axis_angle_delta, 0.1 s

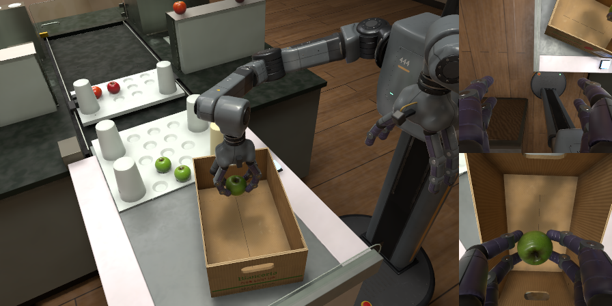R 675 -105 180, 0 -1 -100, -96 28 0, 42, tips 23 -31 175, 22 30 175, -22 31 175, -22 -31 175. L 420 226 423, 0 0 -100, 0 -100 0, 151, tips 22 88 176, 22 -88 176, -22 -88 176, -22 88 176. Camera 1027 564 958, -34 -68 -65, -88 48 -4

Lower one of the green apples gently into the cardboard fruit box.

right position: -0.2 2.4 -4.4; rotation: 0.11 -0.02 0.99 4.5; gripper: 2.7; thumb: 0.0 0.8 -0.3; index: 0.0 -1.3 -0.4; middle: 0.0 -1.5 -0.4; ring: 0.0 1.3 -0.4
left position: 0.0 -0.1 0.0
